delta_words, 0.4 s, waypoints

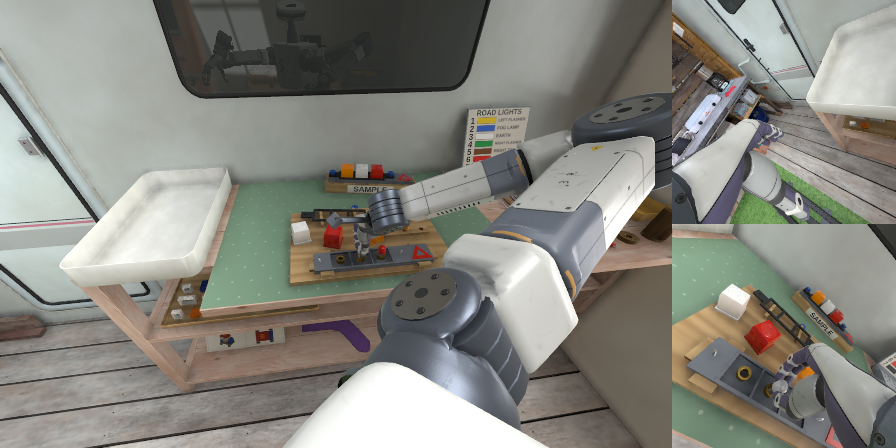R 70 483 500, 0 100 1, -13 -1 99, 13, tips 15 34 124, 24 61 125, 7 61 124, -10 43 56, -22 42 51. L -493 295 210, 0 100 0, 86 0 -52, 96, tips 15 12 123, 21 -106 124, 4 -106 125, -13 -107 122, -28 -104 102. Base. Head -59 39. Camera 553, 0 63 78, 100 0 0

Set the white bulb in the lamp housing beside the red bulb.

R down 8 tipaway 0 close 13t501515495i498491497m499492497r500499501l501498502 L right 0 B500500500
